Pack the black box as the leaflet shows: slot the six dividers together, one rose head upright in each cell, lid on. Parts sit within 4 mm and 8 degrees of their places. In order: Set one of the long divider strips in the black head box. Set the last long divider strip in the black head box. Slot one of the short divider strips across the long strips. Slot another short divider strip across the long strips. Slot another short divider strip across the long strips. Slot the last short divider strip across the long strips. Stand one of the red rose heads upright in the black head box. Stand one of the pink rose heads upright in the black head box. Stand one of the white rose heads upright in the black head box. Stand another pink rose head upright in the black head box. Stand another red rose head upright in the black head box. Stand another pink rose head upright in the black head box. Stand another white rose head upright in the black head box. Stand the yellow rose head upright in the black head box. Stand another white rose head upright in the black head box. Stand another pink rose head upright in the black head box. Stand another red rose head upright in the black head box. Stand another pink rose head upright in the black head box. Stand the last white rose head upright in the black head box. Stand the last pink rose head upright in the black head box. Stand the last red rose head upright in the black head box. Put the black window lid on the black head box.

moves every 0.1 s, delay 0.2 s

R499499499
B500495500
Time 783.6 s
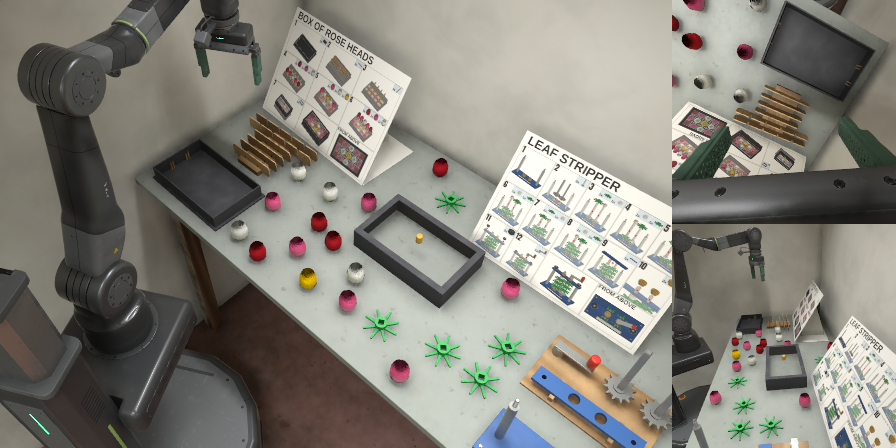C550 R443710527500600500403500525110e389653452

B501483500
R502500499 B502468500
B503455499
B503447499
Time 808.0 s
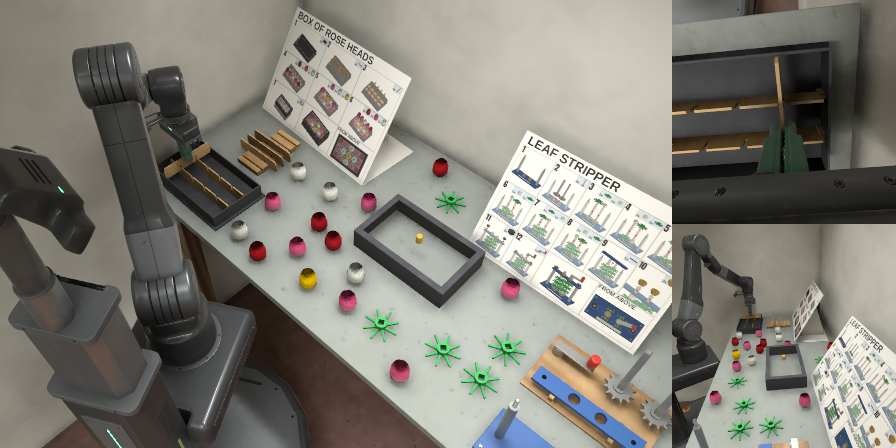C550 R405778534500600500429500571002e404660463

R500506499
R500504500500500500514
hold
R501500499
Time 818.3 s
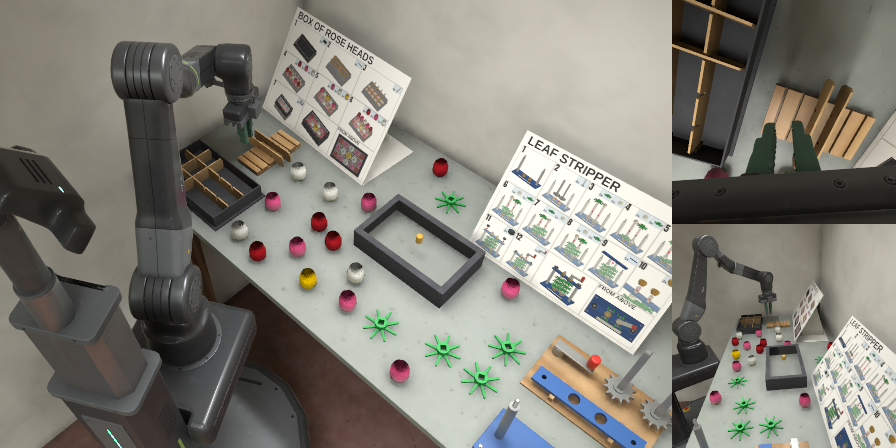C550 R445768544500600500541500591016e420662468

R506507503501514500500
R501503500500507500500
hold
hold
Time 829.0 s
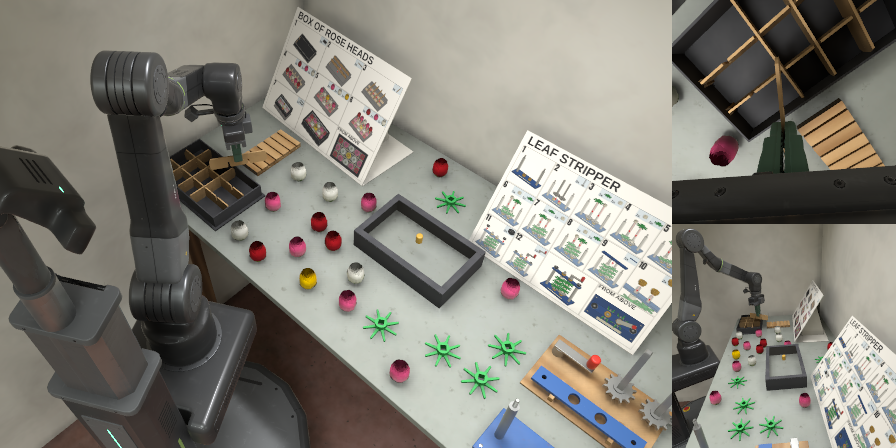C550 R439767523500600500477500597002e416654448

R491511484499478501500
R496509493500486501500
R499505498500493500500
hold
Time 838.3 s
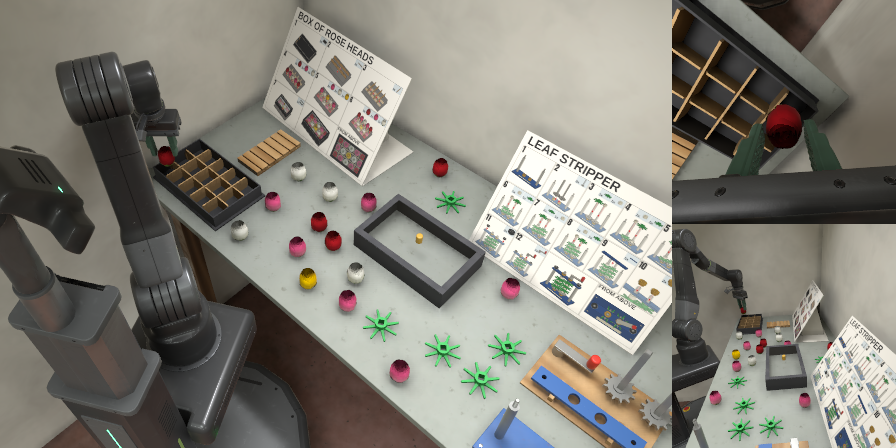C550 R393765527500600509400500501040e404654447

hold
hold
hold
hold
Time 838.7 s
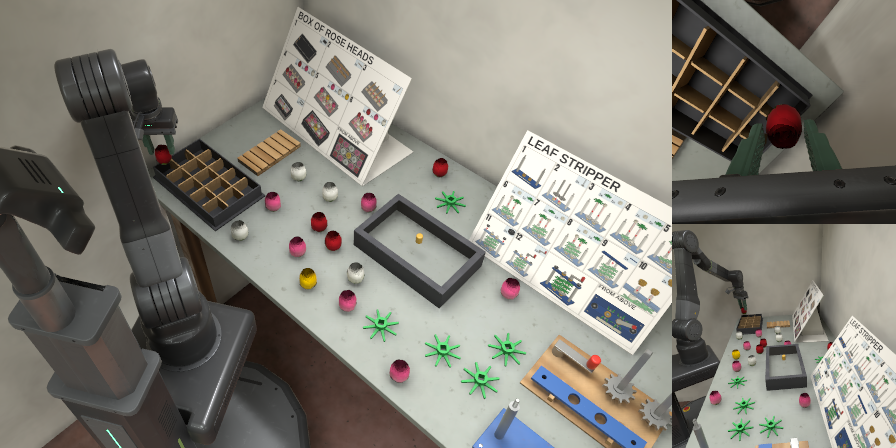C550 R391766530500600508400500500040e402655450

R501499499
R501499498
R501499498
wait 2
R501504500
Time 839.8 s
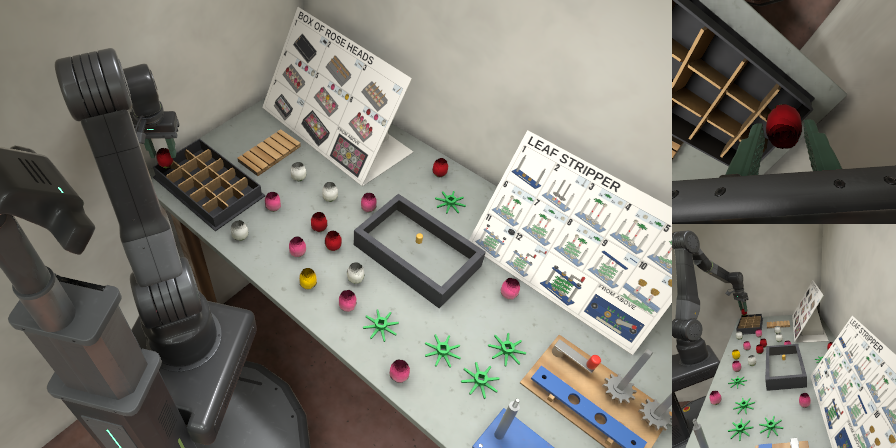C550 R392770529500600508400500500040e402655452

R501512500
R501508500501500500514
R501504499
hold
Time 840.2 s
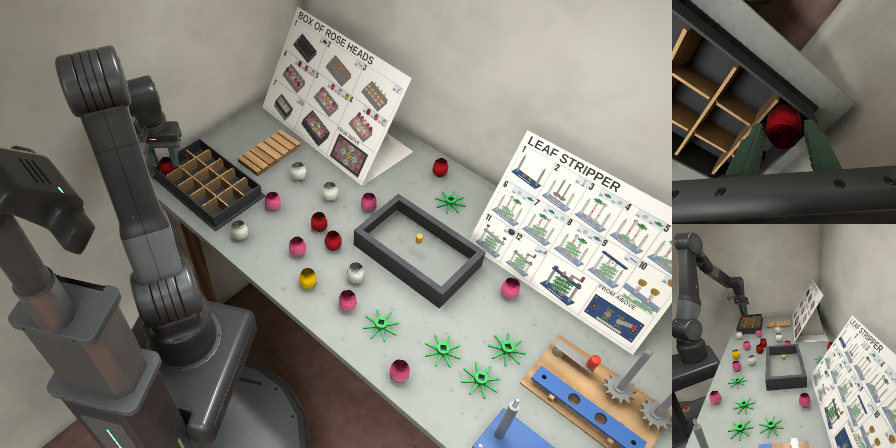C550 R392777529500600508400500500040e400657456

hold
hold
hold
R500498499
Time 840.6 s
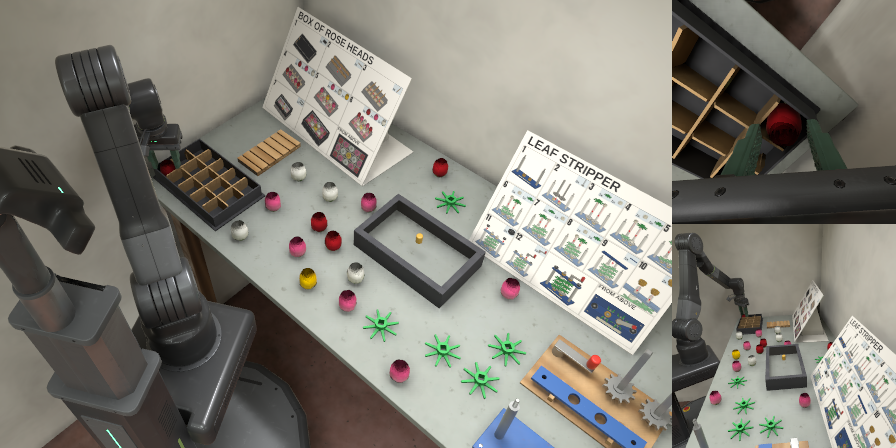C550 R392779529501600509400501500046e400657456

R500493499
R501486499
R508476497499500500500
R518471493
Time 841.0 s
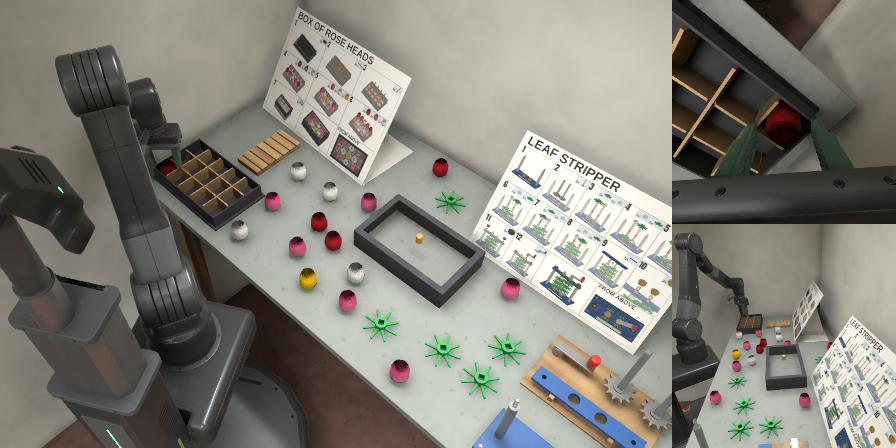C550 R392777529501600509400501500054e400657456

R534478486498500501500
R548489480
R557496478498500500500
R560499476498500499500
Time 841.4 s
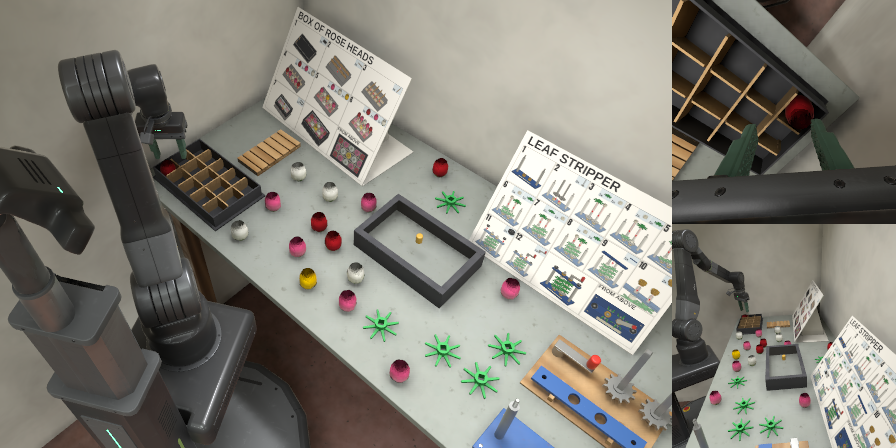C550 R400767526500600507400500500054e405654448

R560500476498500499500
R560500476498500499500
R560500476498500499500
R560500476498500499500
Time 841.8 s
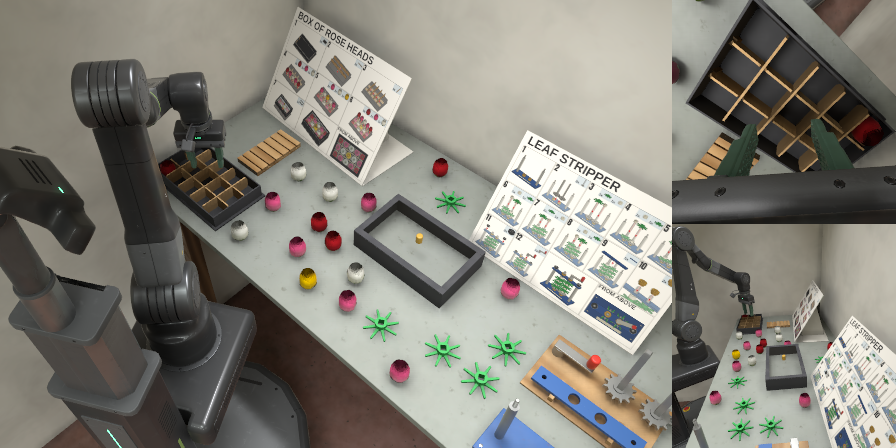C550 R424766516499600505400499500054e413652440

R557502477498500499500
R552504479498500499500
R537508485498500499500
R521512492498500499500
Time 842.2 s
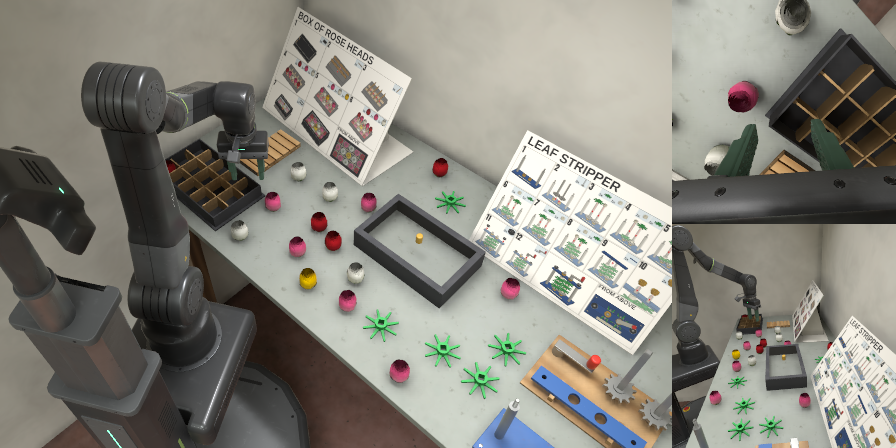C550 R447766507499600503400499500054e418651438

R509509497
hold
hold
hold
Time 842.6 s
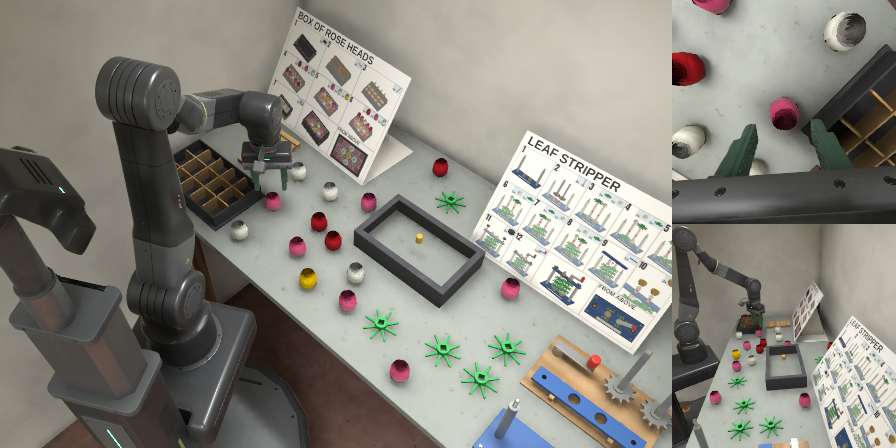C550 R461770501500600500400500500054e422652442

hold
hold
R499500500
hold
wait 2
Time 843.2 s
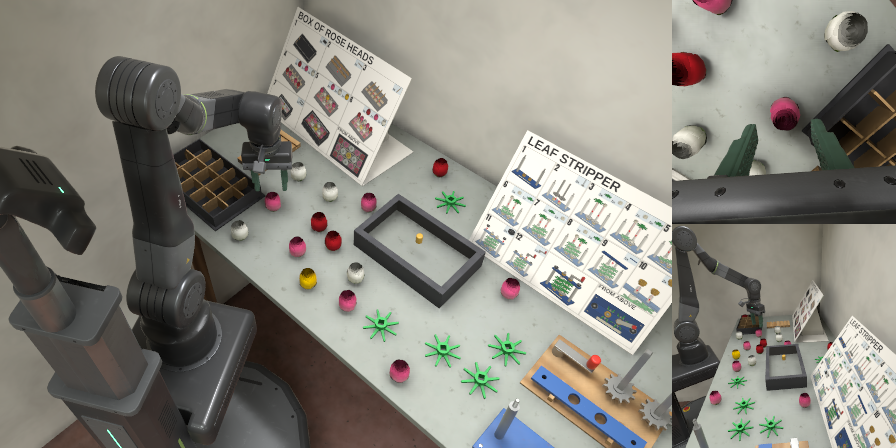C550 R461770501500600500400500500054e422652442

R499505501
R499511502
R500515502
R500517500
R500515500
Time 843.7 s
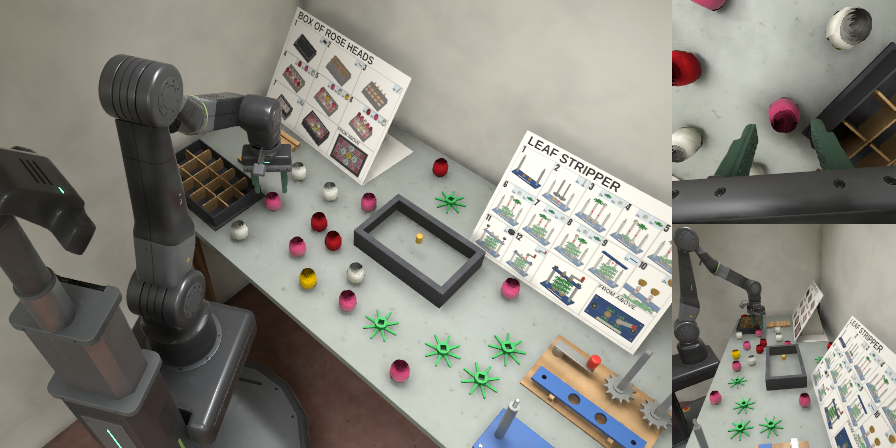C550 R460774502500600500400500500054e423653444

R500513499
R499509499
R499505500500500500482
hold
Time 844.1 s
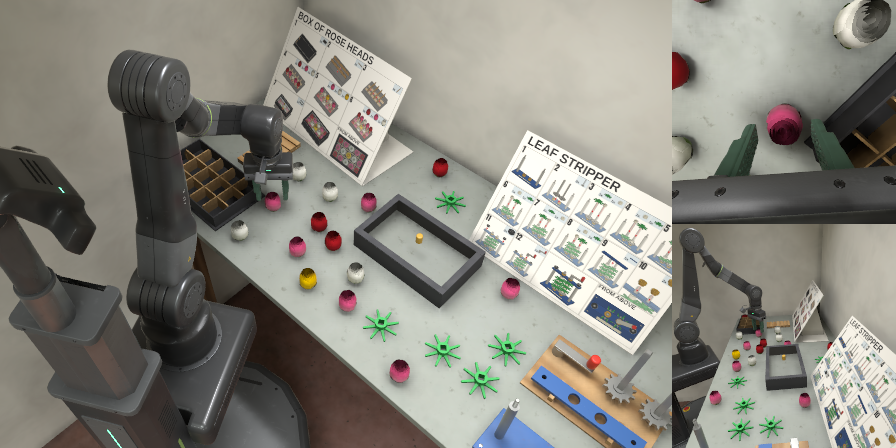C550 R461780502500600500400500500054e425654449

hold
hold
R500500499
hold
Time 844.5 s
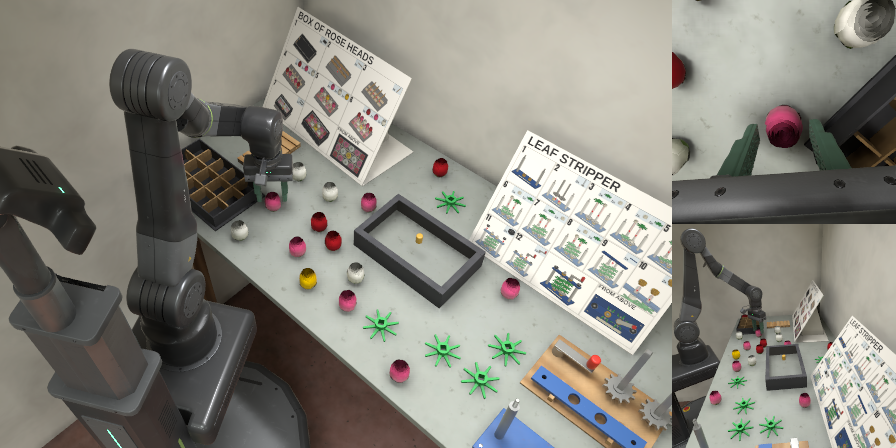C550 R460781502500600500400500500051e425655450

R500499499
R500497499500500500494
R500493500
R500490500
R499486500
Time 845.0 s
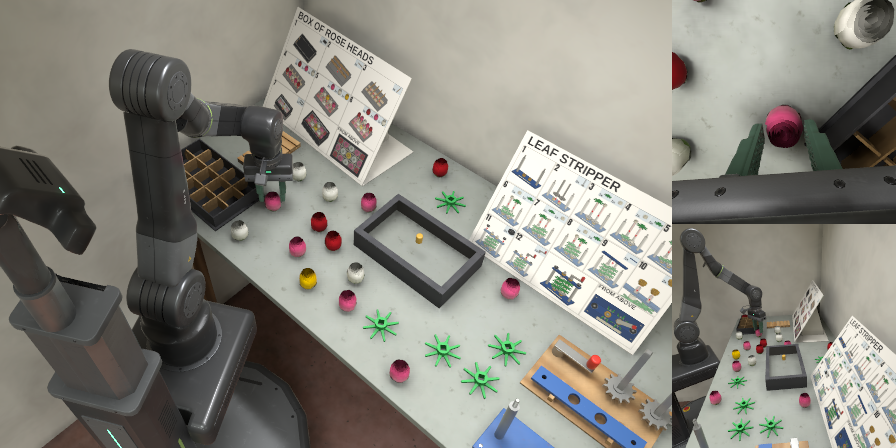C550 R461780502500600500400500500041e425655449

R496475500
R490466502
R478470506
R466480509
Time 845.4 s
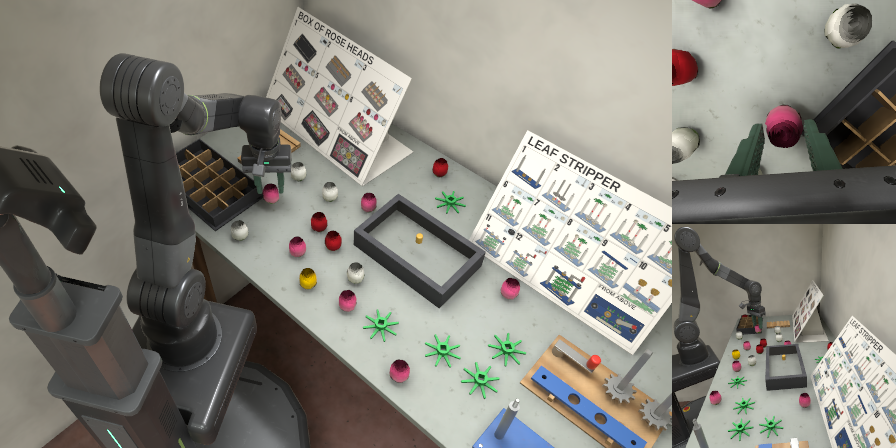C550 R459772502500600500400500500041e423653444

R455490513
R447496516
R444499516
R443500516
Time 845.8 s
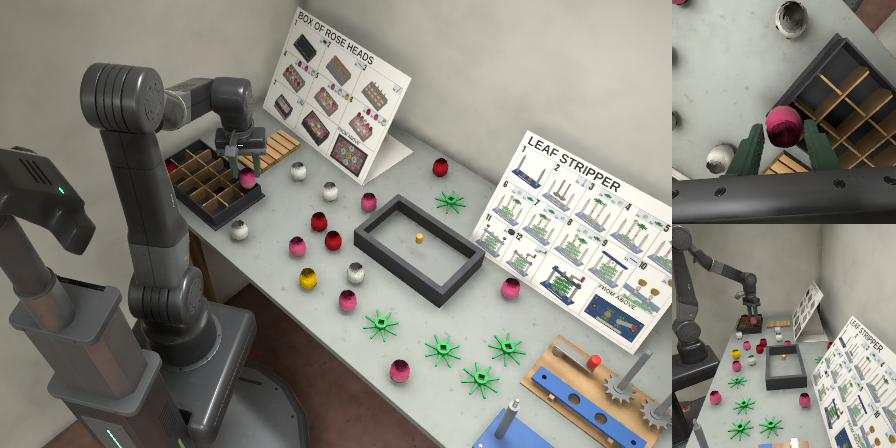C550 R443764507501600500400501500041e417651437

R443501517
R444501517
R448501515
R454502513
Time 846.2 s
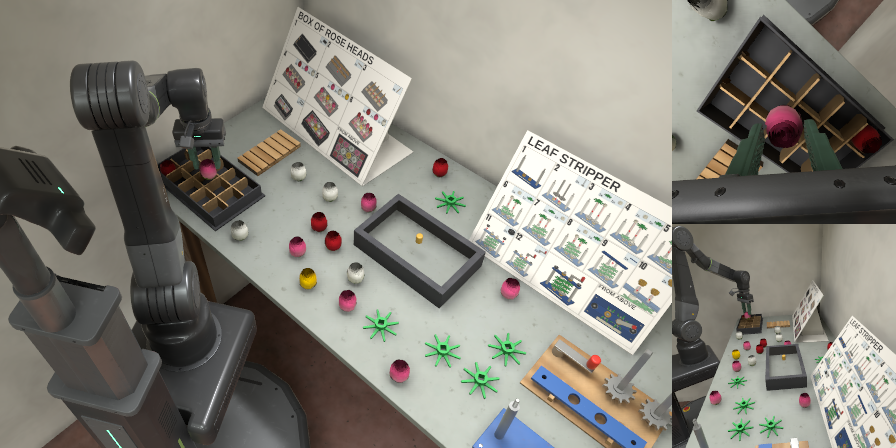C550 R419764515501600499400501500041e412652440

R467504509
R479506506
R491504503
R498501501
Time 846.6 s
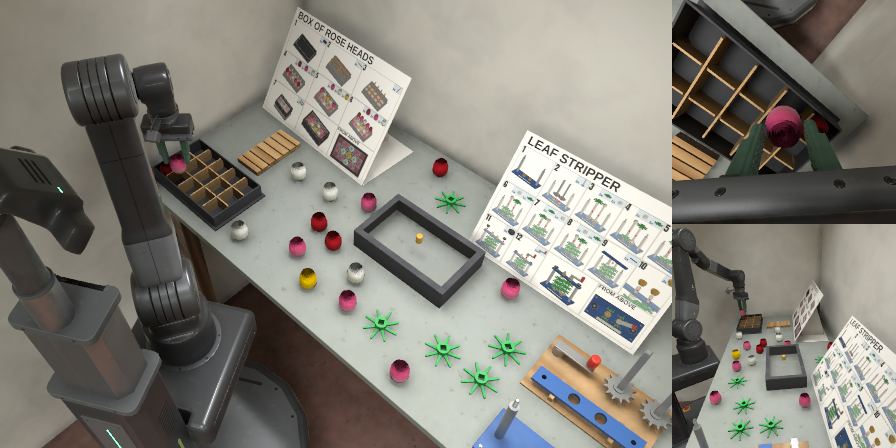C550 R402765520501600500400501500041e407653445

hold
hold
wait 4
R501505499
R501511500
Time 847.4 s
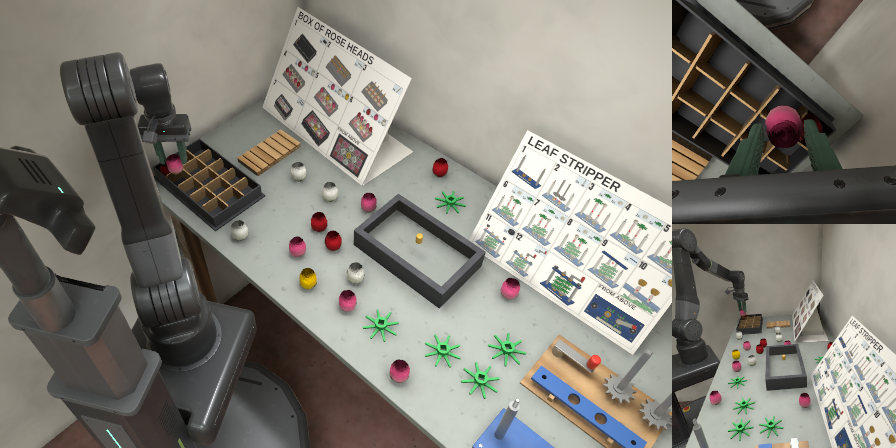C550 R400766521500600500400500500041e406653446

R500515500
R500517500
R500518499
R501517499
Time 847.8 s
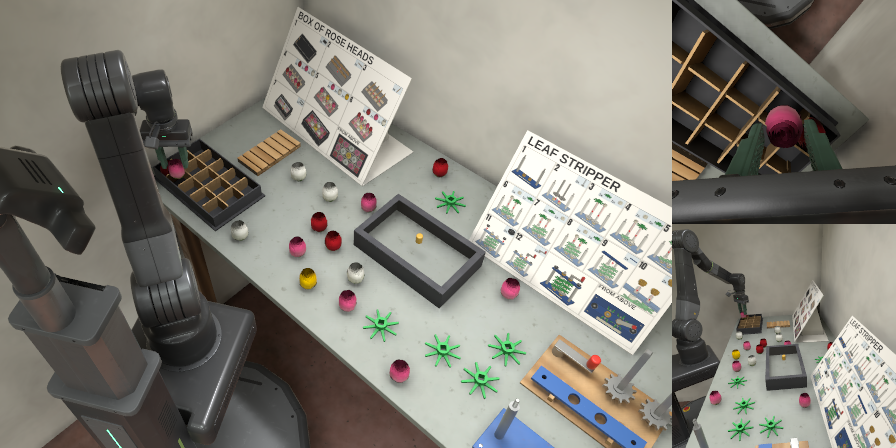C550 R400770521500600500400500500041e405654449

R501512499
R500508499501500500514
R500504499
R500501499500500500500
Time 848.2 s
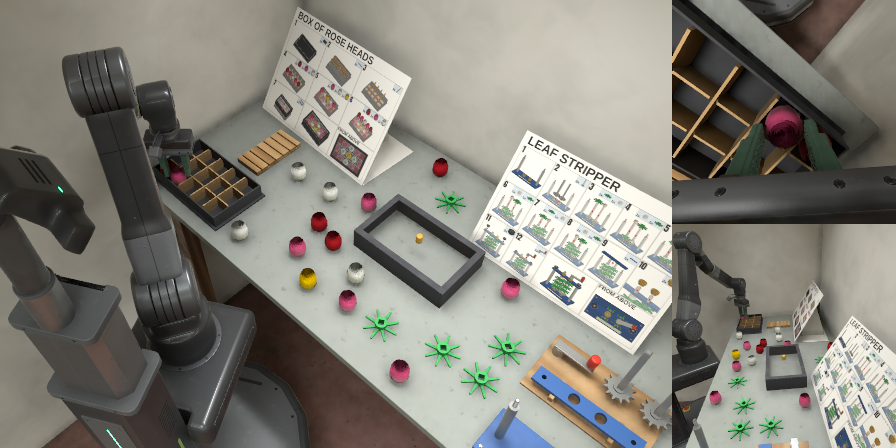C550 R400777521500600500400500500041e404656453

hold
R500498500
R501492500
R502485499
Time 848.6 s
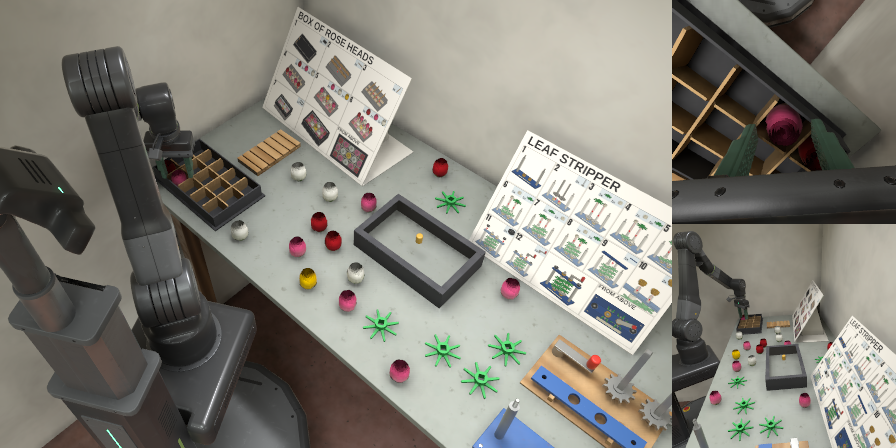C550 R400779521500600500400500500055e403656454

R506476493
R513472487
R525478475
R536489465
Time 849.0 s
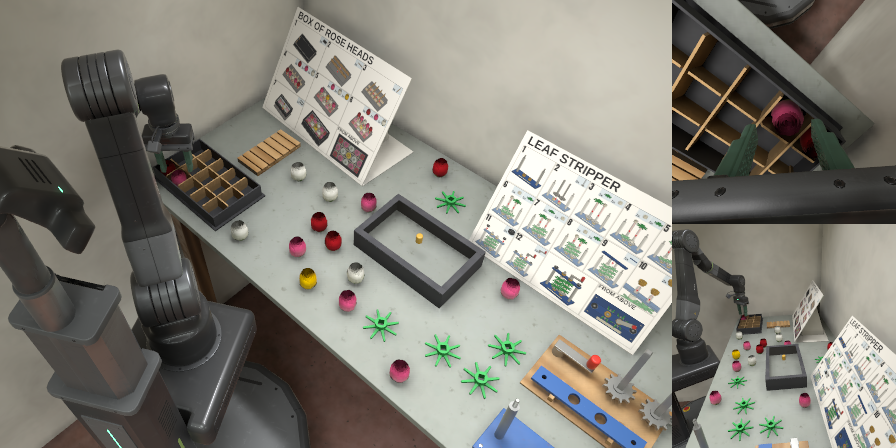C550 R402771519500600500400500500055e405654449

R543496459
R545499457
R546499456
R545500456
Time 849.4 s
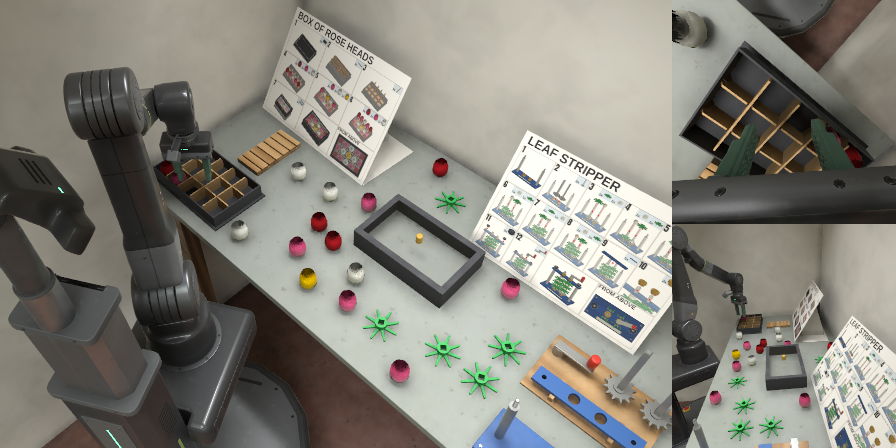C550 R415767506500600500400500500055e412651433

R543502459
R538504463
R527508474
R516511485
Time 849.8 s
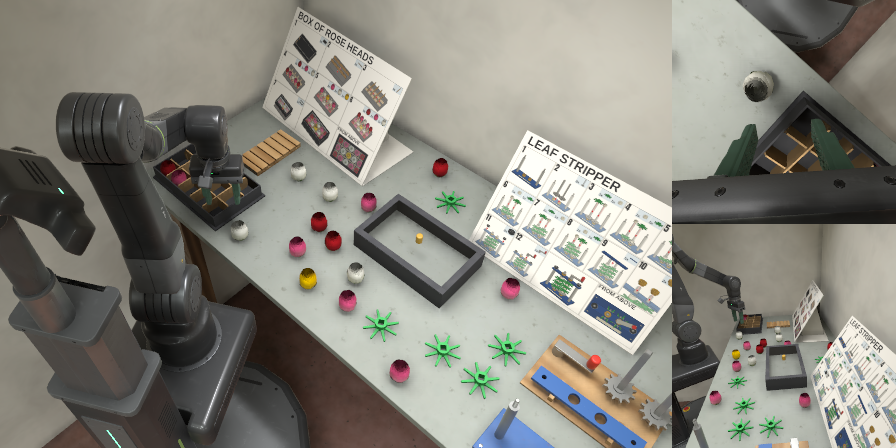C550 R436767485499600501400499500055e414650418

R508509494
hold
R500500500
hold
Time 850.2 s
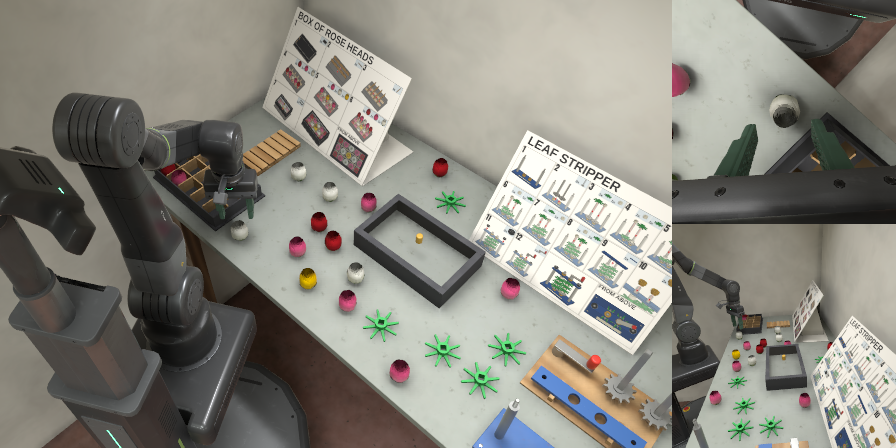C550 R442771479500600500400500500055e414650417

hold
hold
R500500501
hold
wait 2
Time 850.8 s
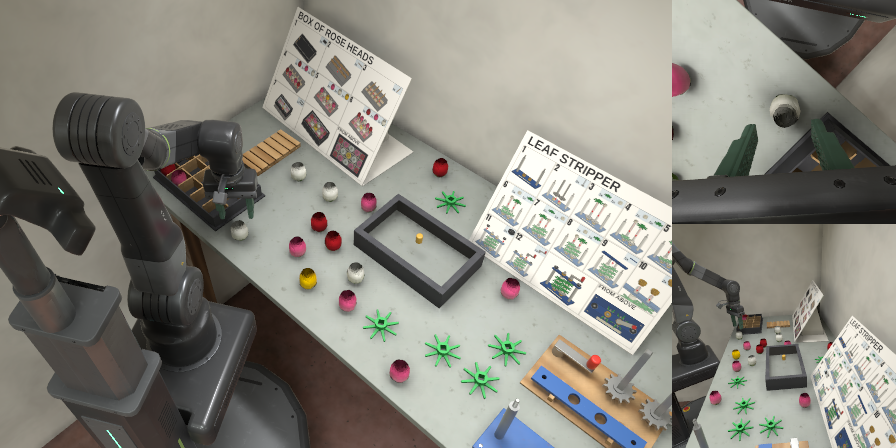C550 R442770480500600500400500500055e414650417

R499506499
R499512499
R499516499
R500516500
R500515500
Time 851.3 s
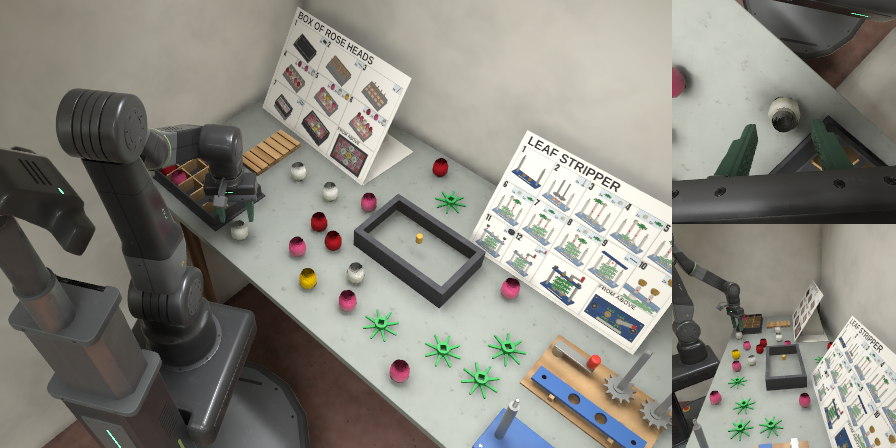C550 R442773479500600500400500500055e414650420

R500513500
R500509499
R500505499
R500502500
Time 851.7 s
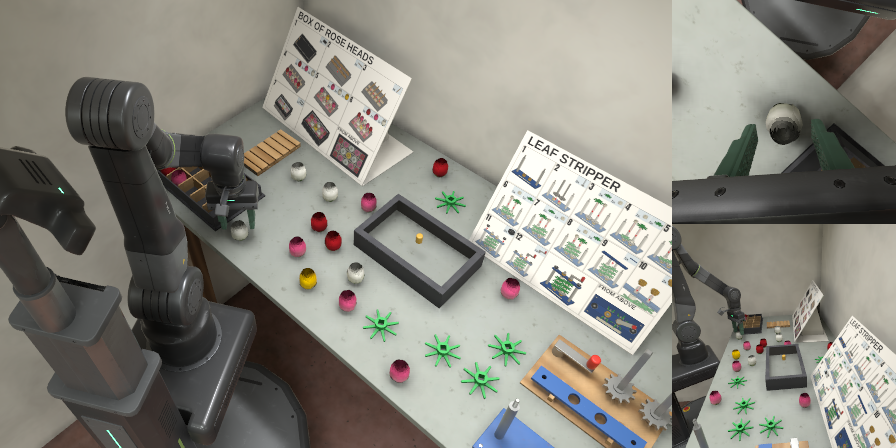C550 R442780479500600500400500500055e416650427

hold
hold
R499500500500500500481
hold
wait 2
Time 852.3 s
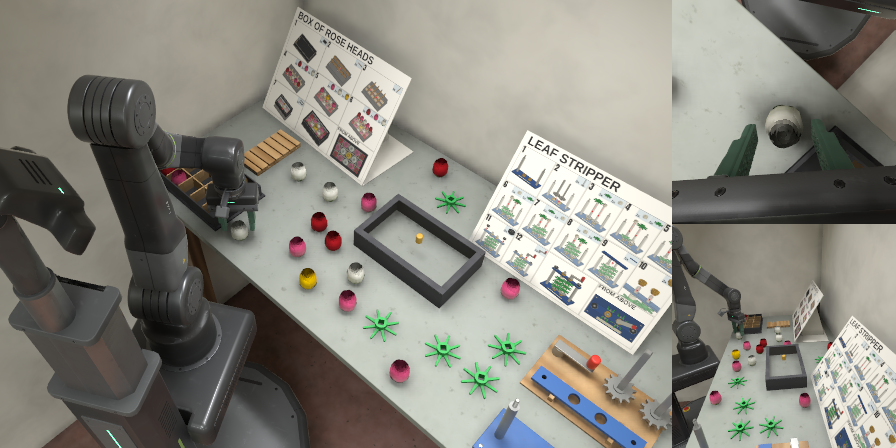C550 R442781479500600500400500500055e416650428

hold
hold
R500498500
R500495500
R500492500
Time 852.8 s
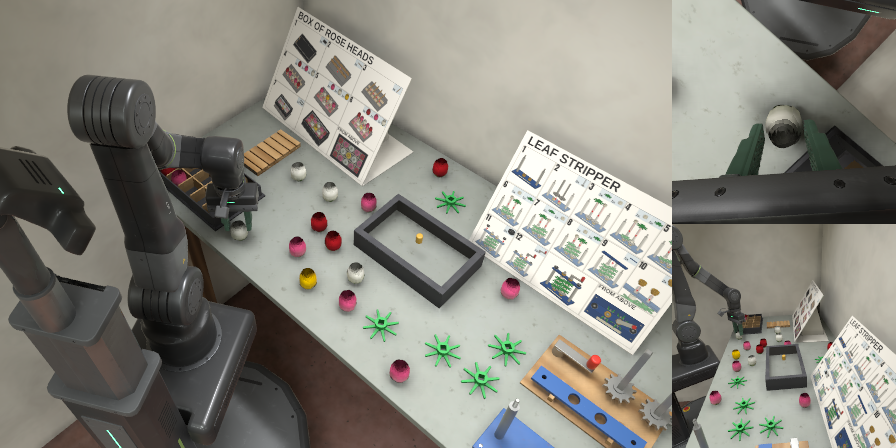C550 R442781479500600500400500500040e416650428

R500489499
R499482500
R497471503
R490468510
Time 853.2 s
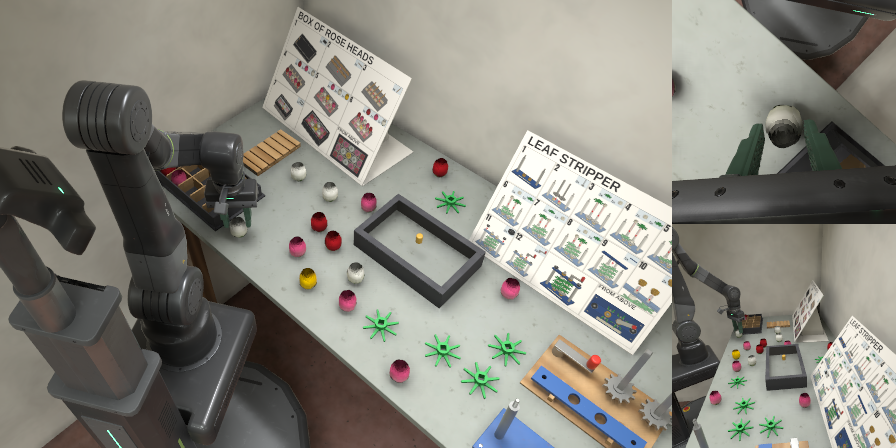C550 R442778479500600500400500500040e415650424

R481474518
R473484527
R466494534
R461499538
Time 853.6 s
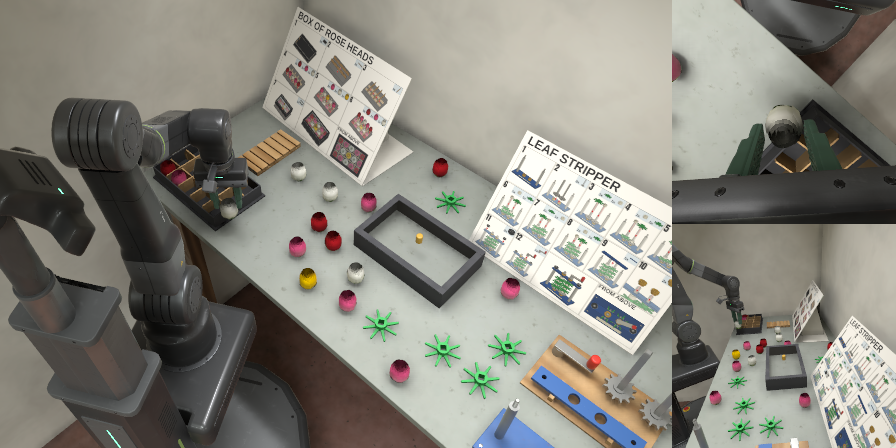C550 R437766483500600500400500500040e414650415

R460500539
R462501537
R465502533
R472504527
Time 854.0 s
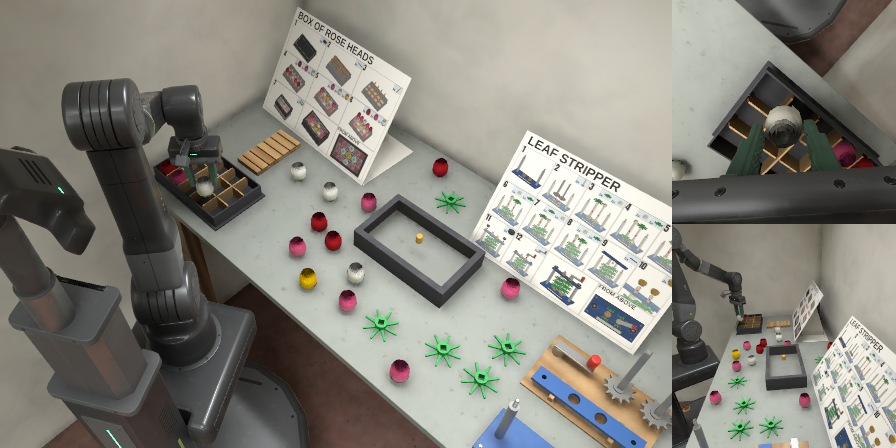C550 R420764501501600500400501500040e413650426

R482506518
R491505510
R497502503
hold
